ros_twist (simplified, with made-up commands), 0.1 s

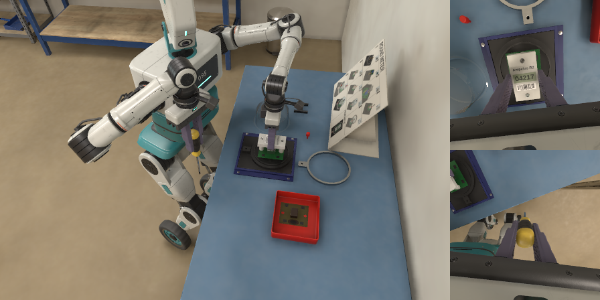R 320 -270 288, 0 1 -100, -11 -99 -1, 29. L 431 29 95, 0 0 -100, 39 -92 0, 53. Base. Camera 829 -788 1057, -40 53 -75, 82 56 -5

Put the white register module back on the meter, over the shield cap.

right_twist: {linear: {x: 0.000, y: 0.000, z: 0.000}, angular: {x: 0.00, y: 0.00, z: 0.00}}
right_gripper: {position: 0.000}
left_twist: {linear: {x: 0.000, y: 0.001, z: -0.010}, angular: {x: 0.00, y: 0.00, z: 0.00}}
left_gripper: {position: 0.043}
cmd_vel: {linear: {x: 0.000, y: 0.000}, angular: {z: 0.00}}
